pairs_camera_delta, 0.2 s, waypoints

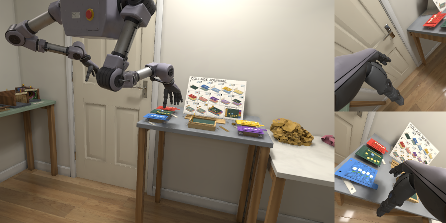R 11 -42 1269, -6 97 25, 44 -20 88, 96, tips 15 -12 123, 26 105 124, 5 106 125, -16 106 122, -40 102 103. L -505 -221 1508, -7 97 24, -49 18 -85, 96, tips 15 12 123, 26 -105 124, 5 -106 125, -16 -106 122, -40 -102 103. Base. Camera 400, 7 -97 -24

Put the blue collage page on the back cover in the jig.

R: position x=+0 y=+0 z=+0 rotation rx=+0.1 ry=+0.0 rz=+0.0 thumb thumb_x=+0 thumb_y=+0 thumb_z=+0 index index_x=+0 index_y=+0 index_z=+0 ring ring_x=+0 ring_y=+0 ring_z=+0 | L: position x=+0 y=+0 z=+0 rotation rx=+0.0 ry=+0.0 rz=+0.1 | base forward=+7 left=-4 turn_left=+2.6
